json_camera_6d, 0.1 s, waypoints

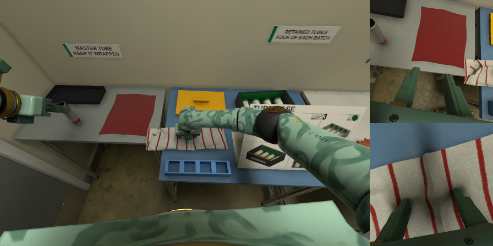R 12 67 768, -2 40 92, 100 -2 2, 64. L -397 -44 474, 8 1 100, 99 9 -8, 36. Base. Camera 679, 0 -58 -81
{"right": {"position": [0.012, 0.067, 0.768], "rotation": [-0.026, -0.916, 0.400, 1.000, -0.018, 0.025], "gripper": 0.064}, "left": {"position": [-0.397, -0.044, 0.474], "rotation": [0.092, -0.996, 0.002, 0.993, 0.091, -0.081], "gripper": 0.036}, "base": [0.000, 0.000, 0.000]}

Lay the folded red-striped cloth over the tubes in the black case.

{"right": {"position": [0.012, 0.069, 0.771], "rotation": [-0.023, -0.917, 0.399, 0.999, -0.009, 0.038], "gripper": 0.100}, "left": {"position": [-0.397, -0.044, 0.474], "rotation": [0.085, -0.996, 0.004, 0.994, 0.084, -0.075], "gripper": 0.036}, "base": [0.000, 0.000, -0.001]}
